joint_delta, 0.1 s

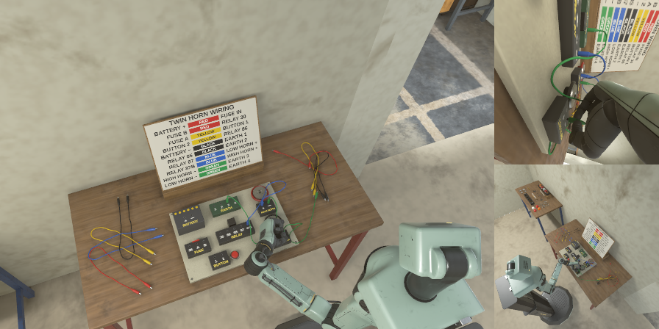R joints -36 -3 104 -66 -88 10, 502 31 61, 5 -84 -54, 100 2 6, 0, tips 21 44 129, 25 66 132, 8 54 76, -14 51 68. Torso joints 676. Base. Camera -84 447 1574, 52 -21 -83, -33 -94 3

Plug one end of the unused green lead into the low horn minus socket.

R500498491505503508500t506523486i506477483m500500500r500500500 B500500500
